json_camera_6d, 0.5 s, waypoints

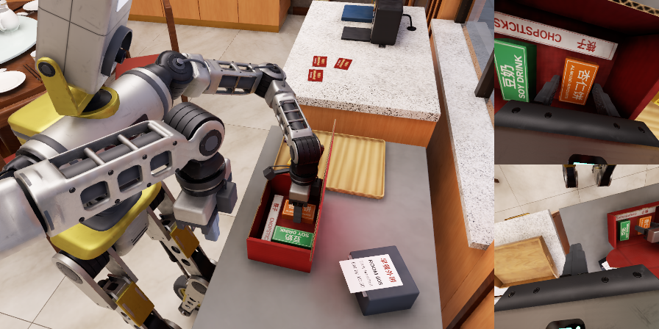R -58 111 599, 4 73 68, 28 -67 69, 0. L 143 119 993, 4 73 68, 28 -66 69, 63. Base. Camera 1600, -4 -73 -69
{"right": {"position": [-0.058, 0.111, 0.599], "rotation": [-0.960, -0.160, 0.231, 0.278, -0.667, 0.691], "gripper": 0.000}, "left": {"position": [0.143, 0.119, 0.993], "rotation": [-0.959, -0.169, 0.229, 0.282, -0.665, 0.692], "gripper": 0.063}, "base": [0.000, 0.000, 0.000]}

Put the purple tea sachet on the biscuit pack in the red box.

{"right": {"position": [-0.058, 0.111, 0.599], "rotation": [-0.960, -0.161, 0.230, 0.278, -0.667, 0.691], "gripper": 0.000}, "left": {"position": [0.142, 0.095, 0.971], "rotation": [-0.953, -0.166, 0.255, 0.299, -0.663, 0.686], "gripper": 0.063}, "base": [0.000, 0.000, 0.000]}
